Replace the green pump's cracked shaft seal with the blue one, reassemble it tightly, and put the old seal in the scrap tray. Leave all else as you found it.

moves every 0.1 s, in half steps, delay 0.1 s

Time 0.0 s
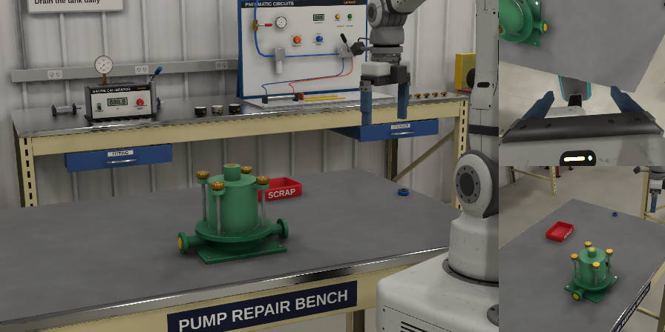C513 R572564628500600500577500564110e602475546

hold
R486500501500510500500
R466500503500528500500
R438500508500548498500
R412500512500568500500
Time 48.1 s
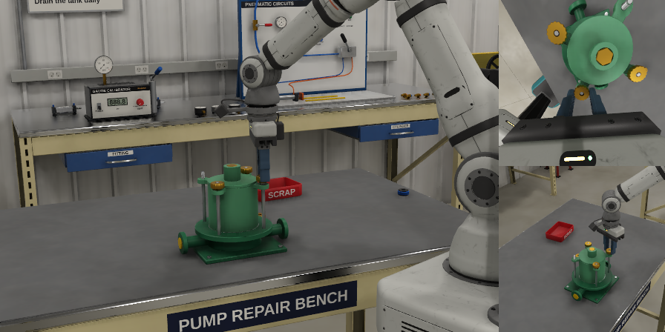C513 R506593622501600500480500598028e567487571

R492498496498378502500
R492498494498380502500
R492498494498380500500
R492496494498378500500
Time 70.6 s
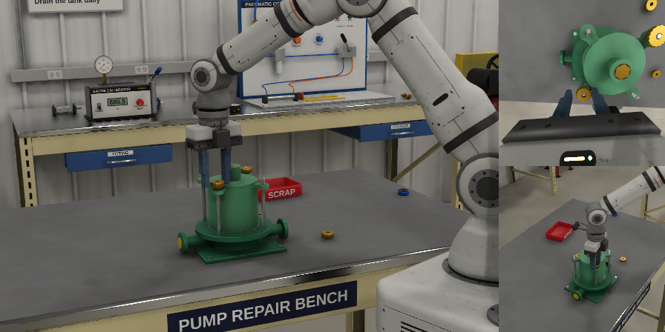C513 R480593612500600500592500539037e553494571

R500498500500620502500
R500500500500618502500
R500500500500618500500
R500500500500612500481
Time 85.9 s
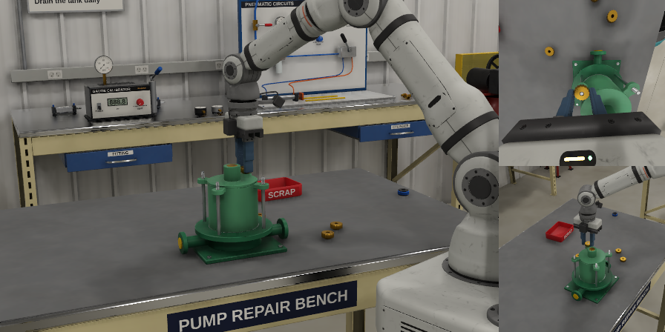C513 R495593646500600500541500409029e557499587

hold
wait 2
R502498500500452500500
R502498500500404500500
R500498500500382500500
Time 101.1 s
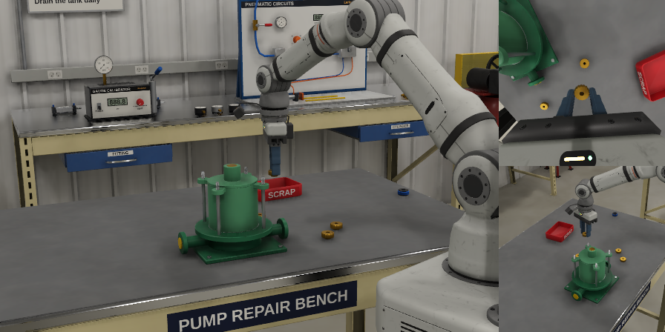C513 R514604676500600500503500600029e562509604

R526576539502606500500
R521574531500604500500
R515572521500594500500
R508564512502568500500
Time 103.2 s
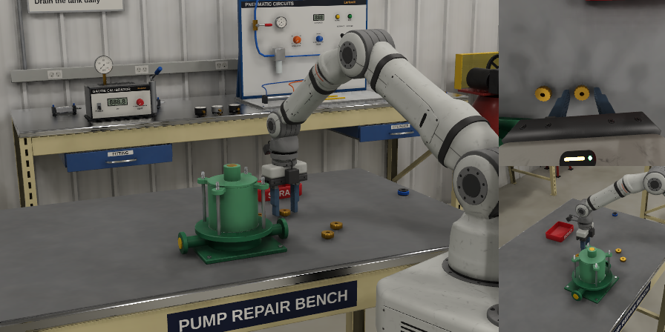C513 R520632685500600500586500550047e561526617

R500488500
R500466498
R496438490500502500500
R487414477500504500500
R476402459500506500508
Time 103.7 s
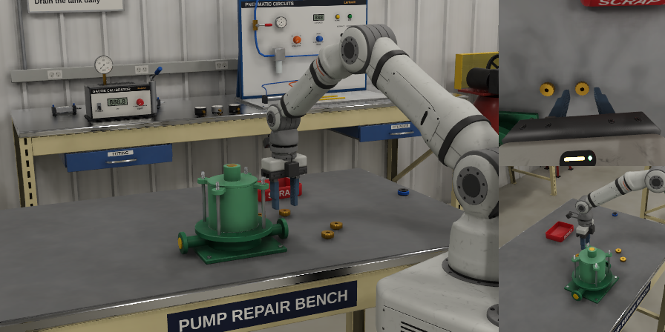C513 R520625685500600500587500550047e561522615

R466400443500506500500
R459402434500506500500
R459404430498506500500
R457408428498506500500
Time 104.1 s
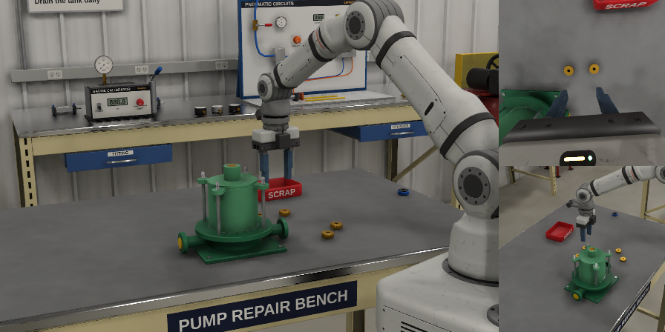C513 R513605674500600501589500546055e562509604

R455412426500506500500
R451420420500506500500
R448432412498506500500
R444448404498506500500
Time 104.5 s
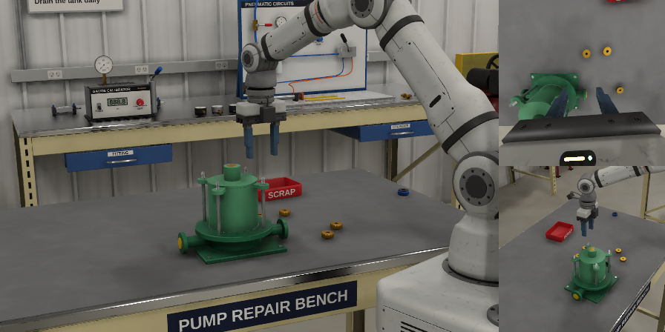C513 R503584655500600501591500542055e562497588

R440462398500506500500
R440486402500506500500
R449516414498506500500
R464542439498506500500
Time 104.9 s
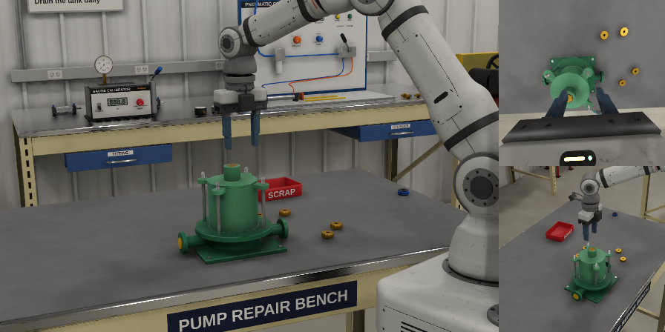C513 R493578636500600501592500538055e560493579

R483560471
R496562494
R500550502
R502532500500500502472
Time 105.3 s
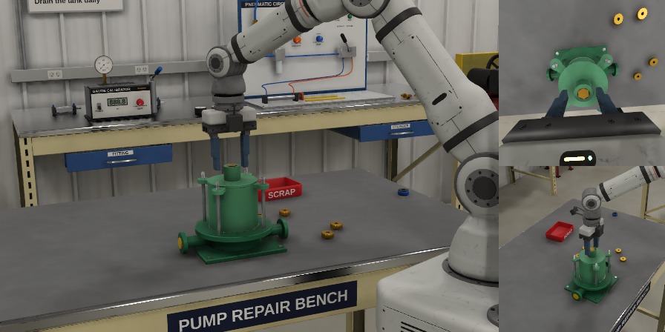C513 R488589628501600500593500536055e556495578

hold
R500502500
hold
R500500500
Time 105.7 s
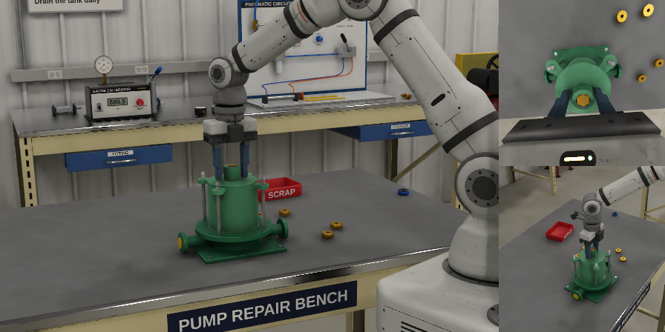C513 R488593629500600500593500535041e555496578

hold
hold
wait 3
R498476498
R498450498
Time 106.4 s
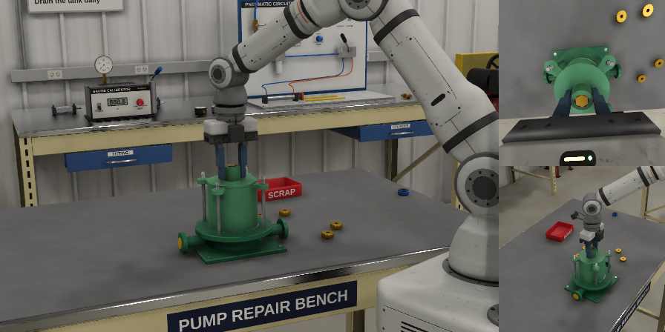C513 R488593629500600500594500535038e556495578

R498424498
R498414498
R498412500
R500410502
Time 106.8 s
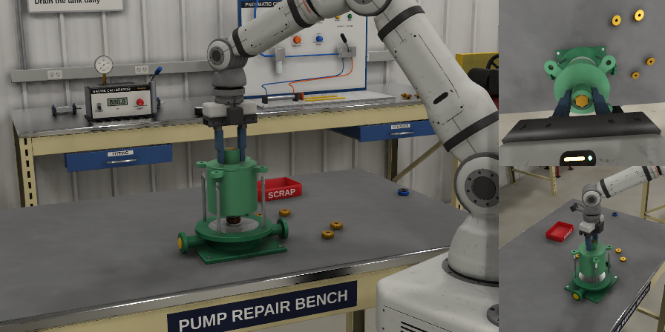C513 R488582628500600500593500536038e558493576

R500410500
R500412498
R490420490
R473426479
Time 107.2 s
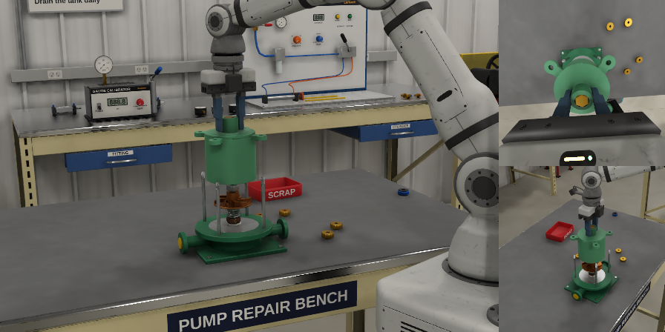C513 R488564628500600500593500536038e561490574

R442452452
R415482431
R401506420
R401518422
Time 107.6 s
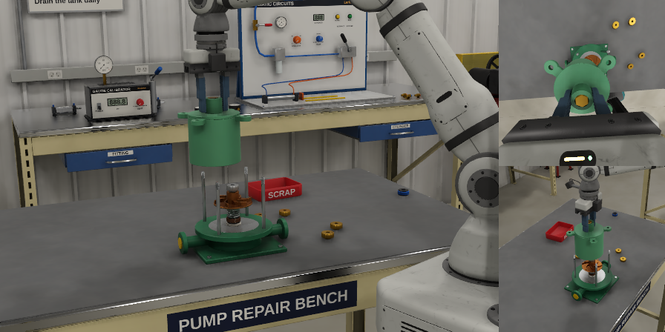C513 R474555617500600500593500536038e553494570

R409536426
R415554429
R423574437
R432588445
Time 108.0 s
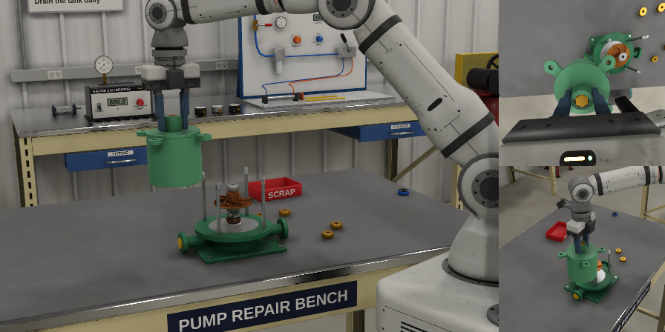C513 R458563603500600500593500536038e543500568

R440598452
R446602456
R457604464
R469602473
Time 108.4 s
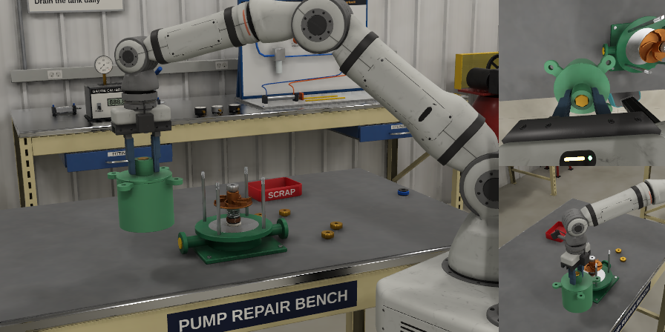C513 R443586591500600500593500536038e529512564

R483586485
R496566494
R502540500
R504524502
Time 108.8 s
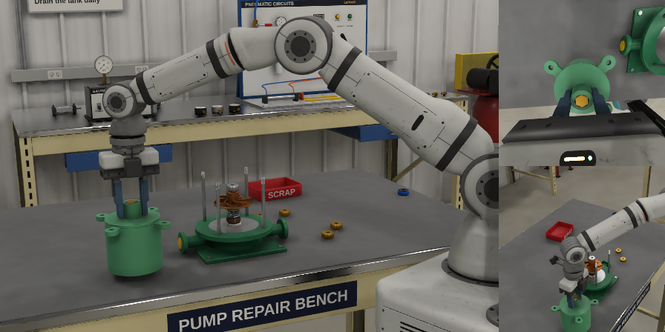C513 R439604588500600500593500536038e525518564

R502508502
hold
hold
R502494500
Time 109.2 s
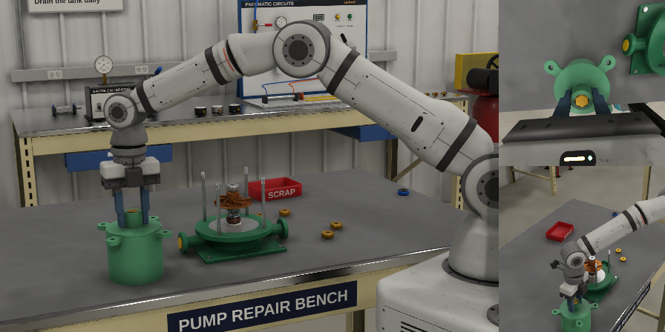C513 R439606588500600500593500536038e524519565

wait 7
R502498500500500500516
hold
hold
hold
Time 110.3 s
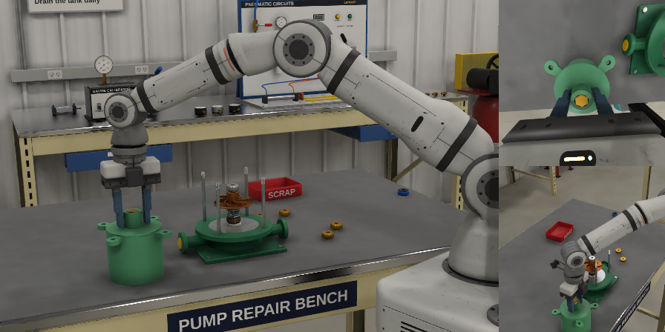C513 R439606588500600500593500536048e525518565

R500498498
R500478500
R502454500500504500500
R504432504500524500500
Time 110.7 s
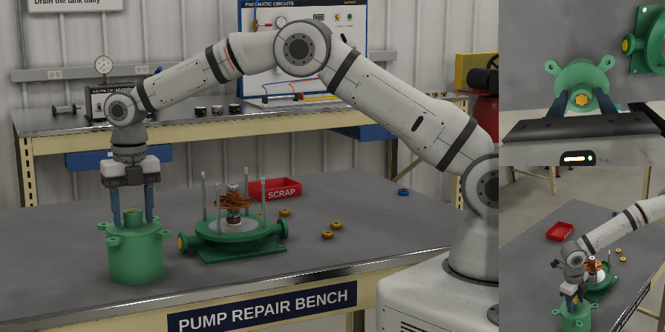C513 R439605588500600500593500536054e525518565

R512422510500550500490
R533426527500578500500
R558442546500598500500
R583466563500606500500
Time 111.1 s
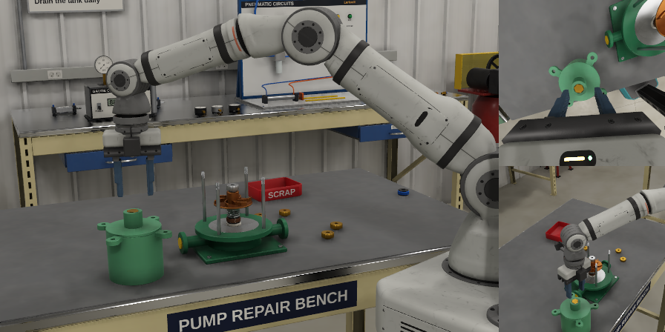C513 R444588592500600500600500494044e532509566

R595488574500604500500
R601498580500602500500
R601500580500602498500
R601498578500602498500
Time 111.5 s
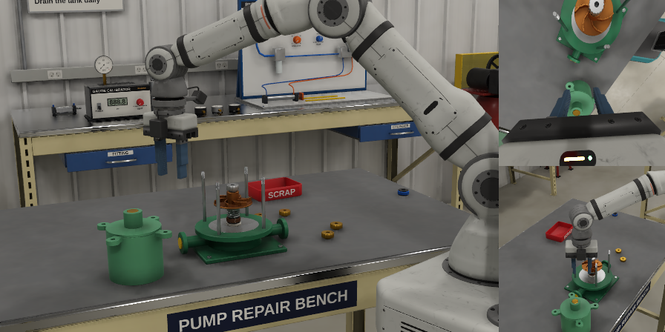C513 R461586606499600500574500433044e542501570

R597502578500602500500
R593510574500602500500
R581526563500598500500
R550546540502580498500
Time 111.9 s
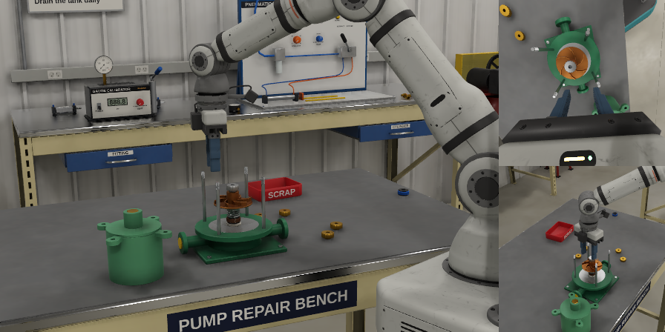C513 R481587623500600499509499400044e554495575

R523560517502556498500
R506558504500528498500
R502542500500508500472
R500520500
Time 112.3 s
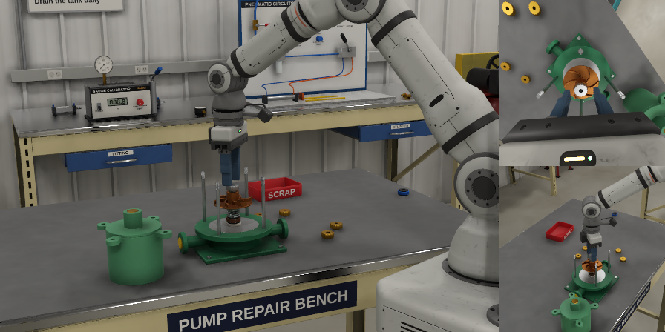C513 R488599629500600499466500406044e554497580

hold
hold
R500498496500500500500
hold
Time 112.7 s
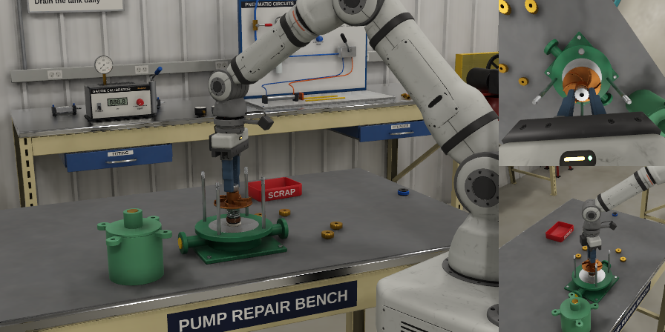C513 R488600629500600500466500406027e553498580

hold
hold
R498498496500452500500
R498498496500402500500
R500498496500378500500
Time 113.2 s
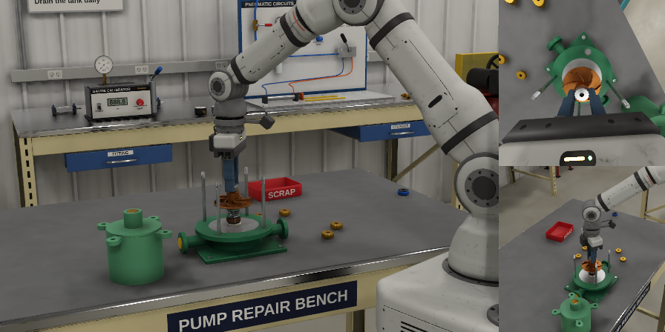C513 R488600629500600500487500401026e553498580

R500498498500376500500
R500498498500378500500
R498498498500380500500
R498498500500380500500
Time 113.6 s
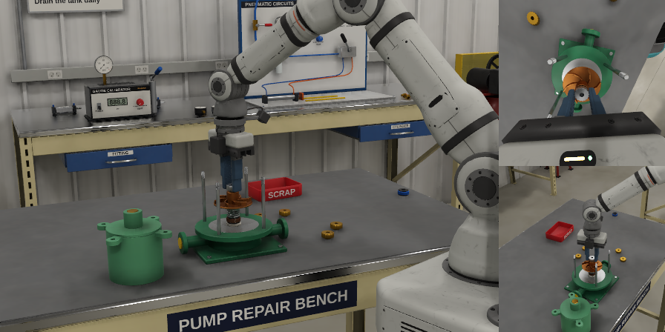C513 R488600629500600500568500427026e554497580

R498498500500378500500
R498498500500378500500
R496498500500380500500
R496498500500380498500
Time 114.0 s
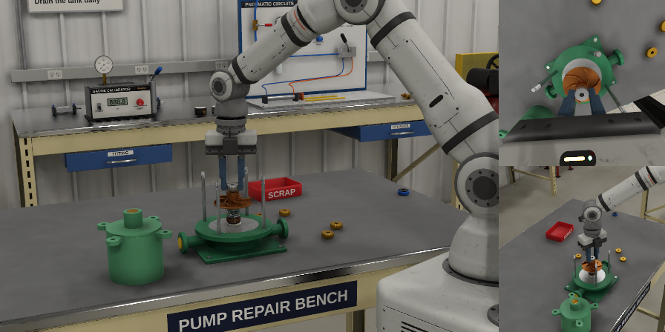C513 R489600628500600500600500506026e554497580

R494498500500380500500
R494498500500380500500
R494498500500380500500
R492498500500378500500
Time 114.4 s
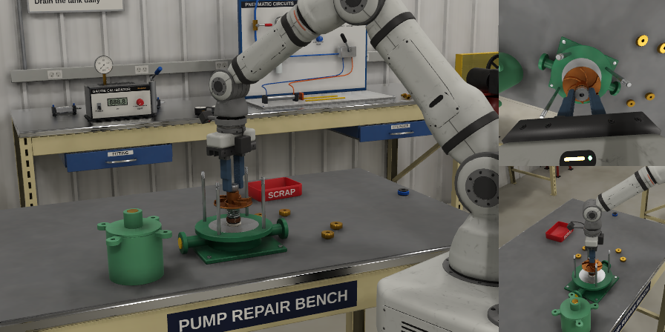C513 R489600629501600500551500586026e554497580

R492498498500378502500
R492498498500380502500
R492498498500380502500
R492498496498380502500
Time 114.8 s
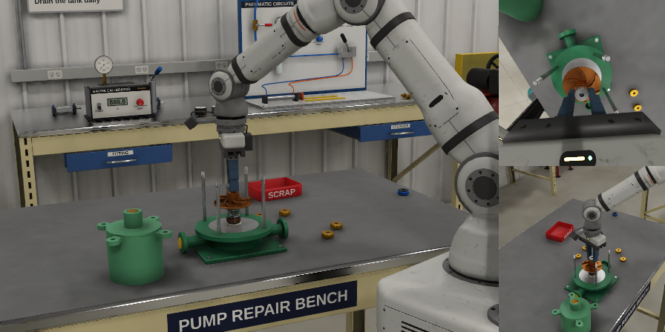C513 R489600629501600500467500594026e554497580

R492498496498380502500
R492498496498378502500
R494498496498378500500
R494498494498380500500
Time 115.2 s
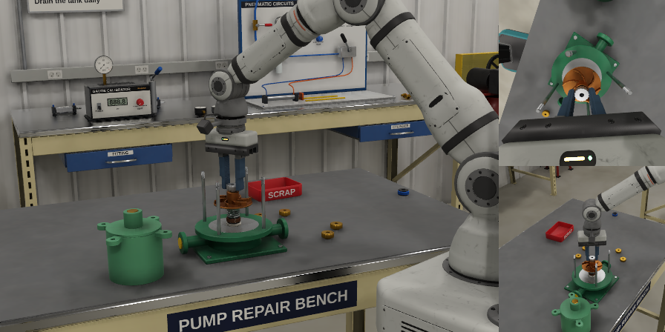C513 R489600629500600500410500544026e554497580

R494498494498380500500
R496498494498380500500
R496498494498388500510
R496498494498428500509
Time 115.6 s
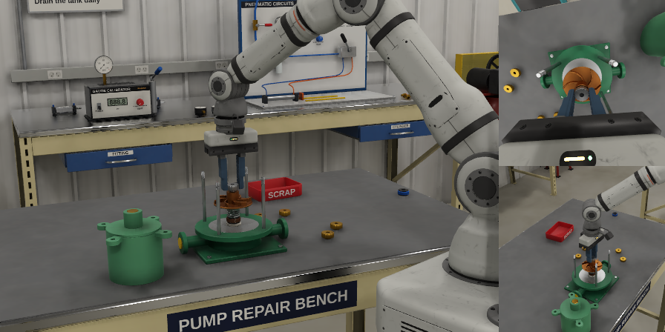C513 R488600629500600500412500452026e554497580

R496498494500472500500
hold
R498498496498500500500
hold
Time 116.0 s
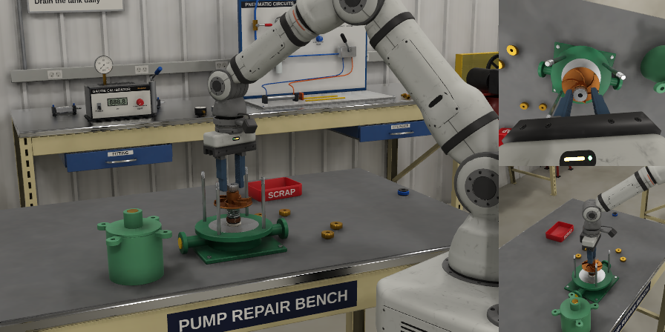C513 R488600628500600501419500442035e554497580

R502500502500508500500
R500500498500548500500
R500500498500592500500
R500500500500616500500
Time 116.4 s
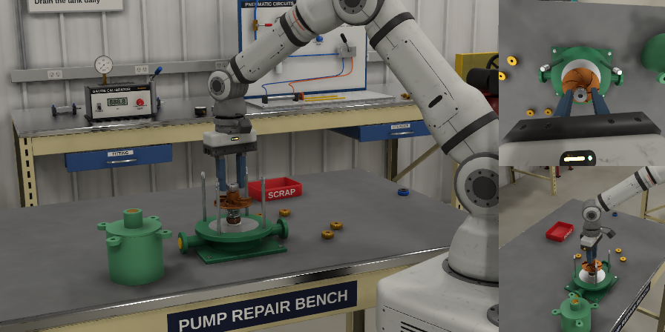C513 R488600628500600500408500461035e554497580

R500500502500620500500
R500498500502620500500
R500498500502620500500
R500498498500620500500
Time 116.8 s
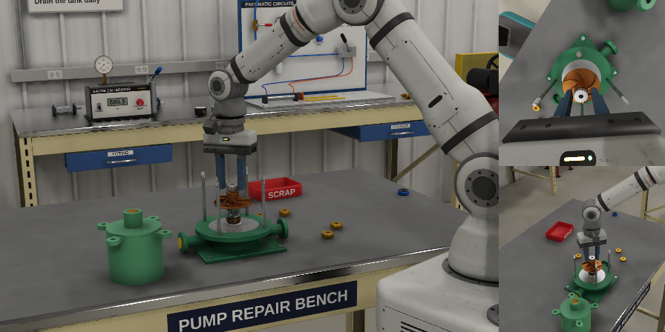C513 R488600629500600500411500546035e553497580

R500500500500620500500
R500500500500620500500
R500500500500620500500
R500500500500620500500
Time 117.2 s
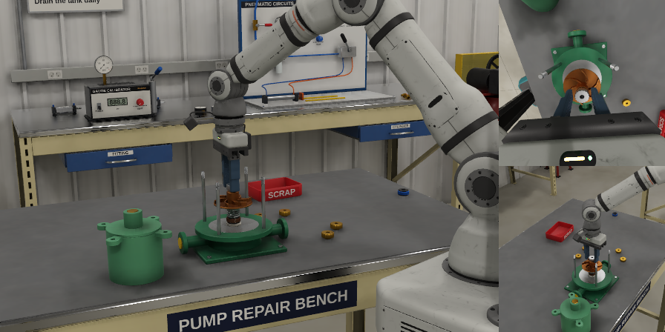C513 R488600629500600500478500597035e553497580

R500500500500620500500
R500500500502620500500
R500498500502620500500
R500498498500620500500
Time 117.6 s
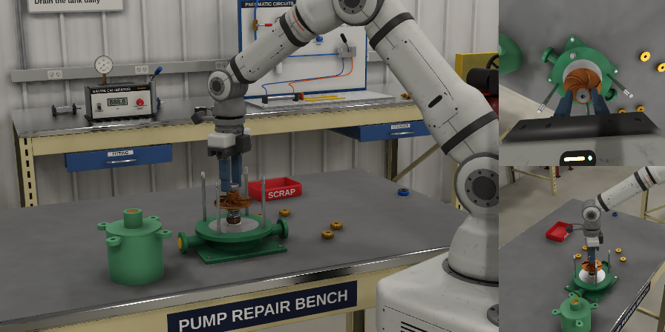C513 R488600629500600500569500573035e553497580

R502500500500620502500
R502500500500620502500
R500500500500620500500
R500500500500620500500
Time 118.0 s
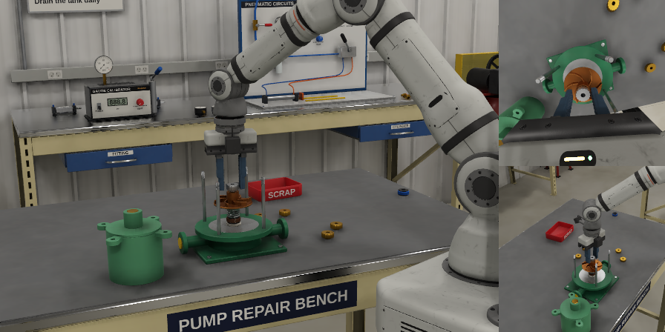C513 R488600629500600500600500505035e554497580

R500500500500618500500
R500498500500618500500
R500498500500612500481
R500500500500572500500
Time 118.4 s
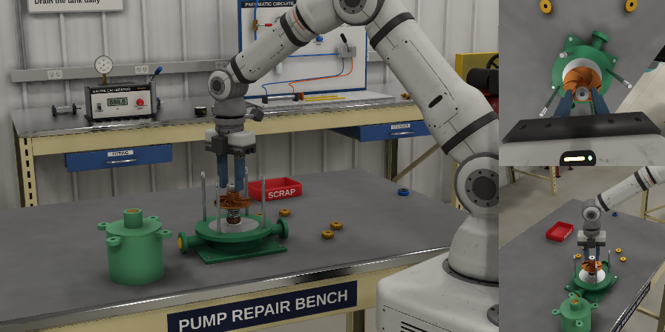C513 R488600629500600500569500428035e553497580

R500500500500528500500
hold
hold
hold
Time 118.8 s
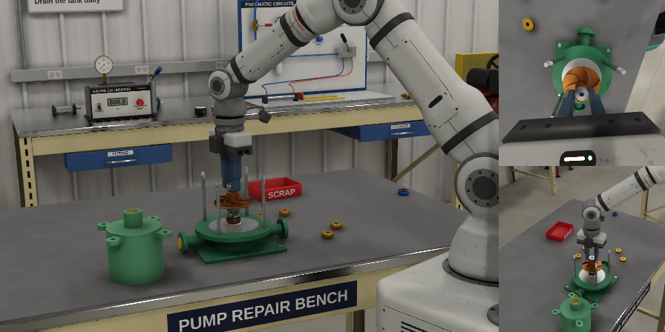C513 R488600629500600499552499414026e553498580

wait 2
R500500500500452500500
R500500500500404500500
R500498500500380502500
R498498502500378502500
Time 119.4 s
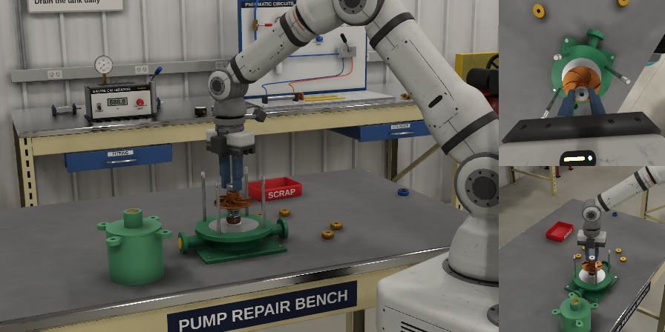C513 R488600628500600500583499444026e554497580

R498498502500378500500
R496498502500380500500
R496498502500380500500
R494498502500378500500
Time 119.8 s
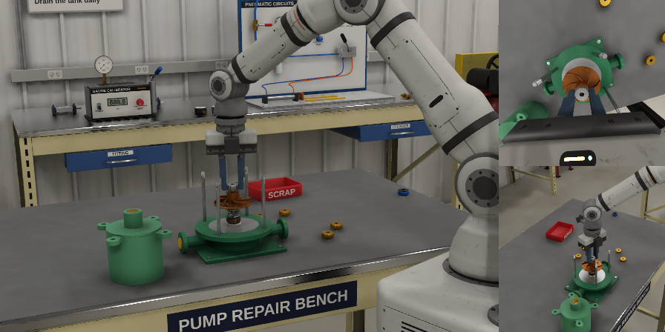C513 R489600628500600500596500527026e554497580

R494498502500378502500
R492498502500378502500
R492498500500378502500
R492498500500378502500
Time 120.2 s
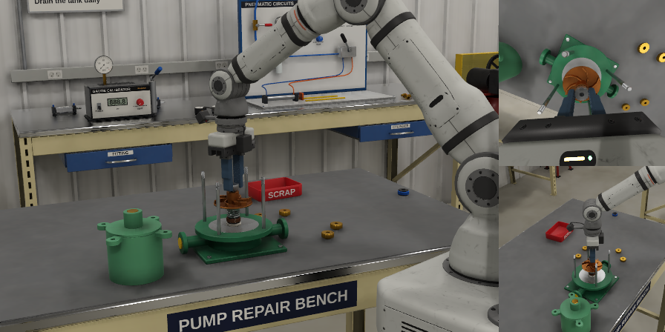C513 R489600629501600500551500586026e554497580

R490498498500378502500
R490498498500378502500
R490498496498378502500
R492498496498378502500
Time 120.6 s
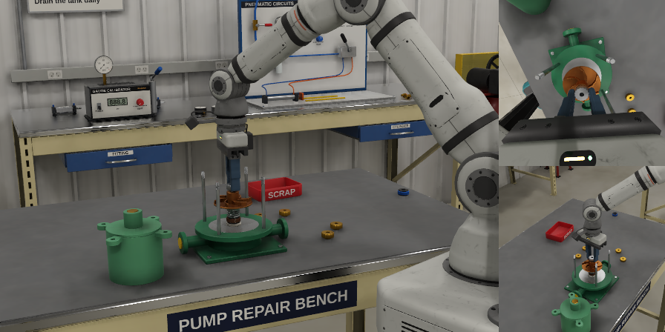C513 R489600629501600500466500594026e554497580

R492498494498378502500
R492498494498378502500
R494498494498378500500
R494498494498380500500
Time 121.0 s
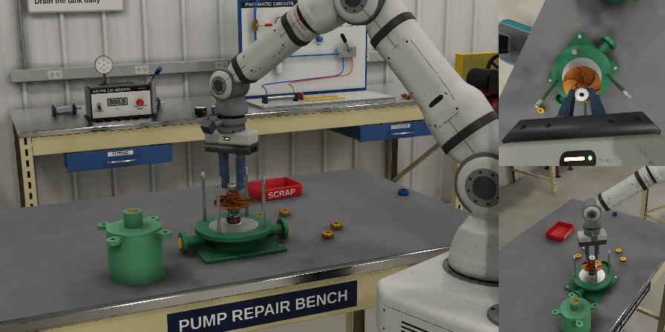C513 R489600629500600500406500535026e554497580

R496498492498380500500
R496498494498386500510
R496498494498426500509
R498498494498470500500
